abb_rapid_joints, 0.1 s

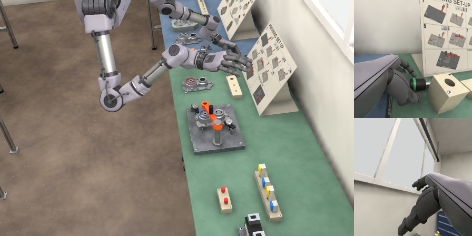R joints 2 25 129 146 50 -109, 569 -331 465, 88 -15 -44, 32 -50 80, 96, tips 15 -12 123, 26 105 124, 5 106 125, -16 106 122, -40 102 103. L joints 20 25 36 99 -39 -45, 524 386 19, 25 -62 -75, -96 -28 -9, 26, tips 15 -18 124, 23 -75 125, 5 -43 74, -11 -40 66, -27 -37 59. Torso joints 681. Base. Camera 558 -1575 1333, -14 74 -66, 99 13 -7
T_ROB_R: MoveAbsJ [2.1,25.1,128.9,146.1,50.0,-108.8], vmax, fine, tool0;
T_ROB_R: g_MoveTo 96.0;
T_ROB_R: Set_thumb [15.0,-12.1,123.1];
T_ROB_R: Set_index [25.9,105.4,124.4];
T_ROB_R: Set_middle [5.0,106.3,125.3];
T_ROB_R: Set_ring [-16.1,106.2,121.7];
T_ROB_R: Set_little [-39.7,102.0,103.2];
T_ROB_L: MoveAbsJ [20.4,25.0,35.7,99.3,-39.2,-45.3], vmax, fine, tool0;
T_ROB_L: g_MoveTo 26.3;
T_ROB_L: Set_thumb [14.9,-17.7,123.9];
T_ROB_L: Set_index [23.0,-74.7,125.3];
T_ROB_L: Set_middle [5.0,-43.4,74.2];
T_ROB_L: Set_ring [-11.3,-40.3,66.1];
T_ROB_L: Set_little [-27.0,-37.4,59.3];
Set_torso [681.0];
Set_base [0.0,0.0,0.0];

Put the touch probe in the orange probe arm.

T_ROB_R: MoveAbsJ [2.1,25.2,128.9,146.2,50.0,-108.8], vmax, fine, tool0;
T_ROB_R: Set_thumb [15.0,-12.0,123.1];
T_ROB_L: MoveAbsJ [20.3,25.1,35.9,99.1,-39.2,-45.0], vmax, fine, tool0;
T_ROB_L: g_MoveTo 23.8;
T_ROB_L: Set_thumb [14.9,-20.7,123.9];
T_ROB_L: Set_index [23.0,-71.7,125.3];
T_ROB_L: Set_middle [5.0,-43.4,74.3];
T_ROB_L: Set_ring [-11.5,-40.5,65.7];
T_ROB_L: Set_little [-27.1,-37.8,59.1];
Set_base [-0.1,-0.1,0.0];
